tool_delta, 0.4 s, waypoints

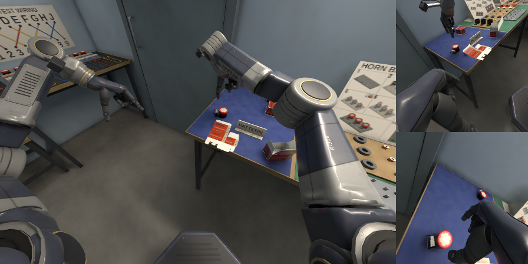R 127 324 575, 0 100 0, 74 0 67, 46, tips 15 5 125, 15 88 126, 6 43 75, -10 40 66, -21 39 60. L -267 300 388, 20 93 -32, -85 0 -53, 71, tips 15 12 123, 15 -105 124, 6 -43 75, -10 -40 66, -21 -39 60. Base. Head 0 46. Camera 463, 0 72 70, 100 0 0

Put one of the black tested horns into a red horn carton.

R493504597499500501501t500500500i500500500m500500500r500500500l500500500 L500500500500500500501t500500500i500500500m500500500r500500500l500500500 B500500500 E501500
